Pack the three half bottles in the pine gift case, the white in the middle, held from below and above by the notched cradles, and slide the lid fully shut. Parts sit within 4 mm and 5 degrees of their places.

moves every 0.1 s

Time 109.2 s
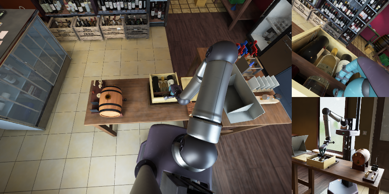C565 R550715364497598519491481598007t515536624i524558625m507558624r490543556l478541551e568582331

R501504499500500502500
R501509499499500504500
R501512499499500505500
R502512499t502511496m499498500
hold
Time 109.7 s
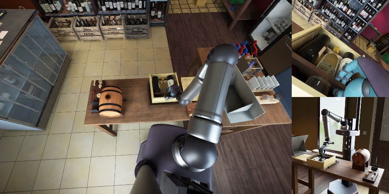C565 R550718364493598518491482598007t515536624i524558626m506559624r490543556l478541551e571586331

R501504499500500501500
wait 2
R500500499t501508498i499496499
R500499499t500503500i500498500m500499500
R500496499t500499500i500501500m500501500
R500491499
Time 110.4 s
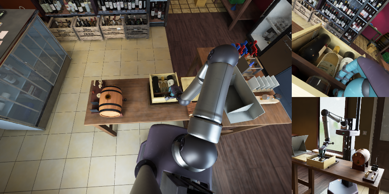C565 R550719365492598518492482598009t515535625i524558626m506559625r490543556l478541551e572586331

R500482501t500498500i500503500m500503500
R501472501t500498500i500502500
R507464498502500500500m500501500
R515462493503500499500
R530471481506501499500i500501500r500498503l500499502
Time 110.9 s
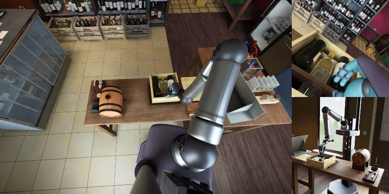C565 R552709364493598519492481598014t515532625i524561626m506561625r490543556l478541551e572577327

R544484470509501498500r500497504l500498505
R555495461510501498500r500499505l500499504
R559500457509501498500m501501501r500499503
R560501456507501498500r500500502l500500502
R560501456m500501500r500500502
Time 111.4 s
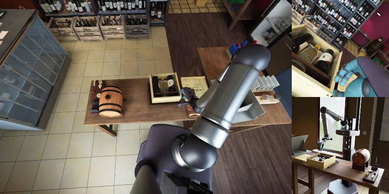C565 R572705352496595530492470595014t515532624i524562626m506562626r490540561l478540556e587577320

R560501456503502499500r500500502
R561502456r500500502l501500502
R561505456r500500502
R560508457501501500500r500500502
R559512457501501500500r500500502l500500501
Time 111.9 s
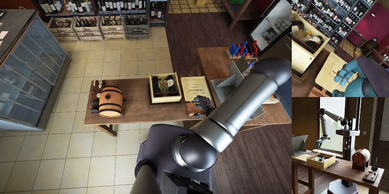C565 R595706335497594533494467594015t515532624i524562626m506562625r490541564l479540558e602581309

R557515459501502500500
R550522463l500499501
R540528470501501500500
R526530480
R514528489
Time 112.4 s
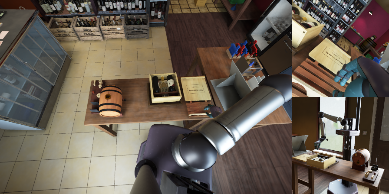C564 R614715322498594534495466594015t515532624i524562626m506562625r490540566l479539560e613592300

R506519495
hold
hold
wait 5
R498500500
hold
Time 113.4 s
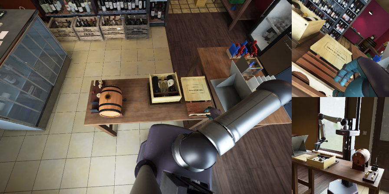C564 R616720321498594534495466594015t515532624i524562626m506562625r490540566l479539560e615597300

hold
hold
hold
R499507499
R499515500500501499500
R499520500
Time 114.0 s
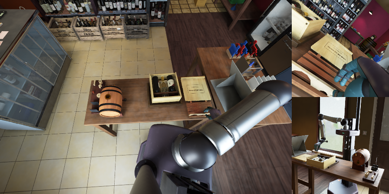C564 R616722321498594534495466594015t515532624i524562626m506562625r490540566l479539560e616598300

R499520500
R500514500
R499508499
hold
Rt500505500i500493499m500496500
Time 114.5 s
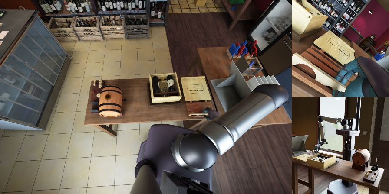C564 R615727322499594534496466594015t515532624i524562626m506562625r490540566l479539560e617604300

hold
Rt500505500m500496500
Rt500505500i499495500m500495500
Rt501500500i499500500
Rm500495500
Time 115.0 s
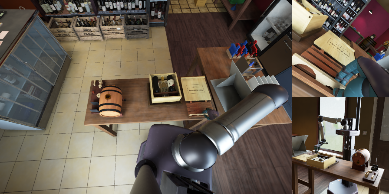C564 R615727322499594534496466594005t515537625i524556626m506556626r490540566l479539560e617604300

Rt501505498i499498499m500500499
Rt501511497i499495499m500499499r500500499l500500499
Rt501514496i499494499m500497498r500500497l501500497
Ri499494498
Rt500510497m500495498r500500497l501501497
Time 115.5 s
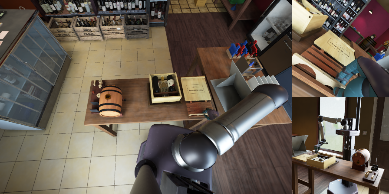C564 R615727322499594534496466594003t515539624i523556626m506556625r490540563l479539557e617604300

Rr500500497l501501497
Ri499493498
Ri499494498r500500497l500500498
Rr500500497l500500498
R499498500
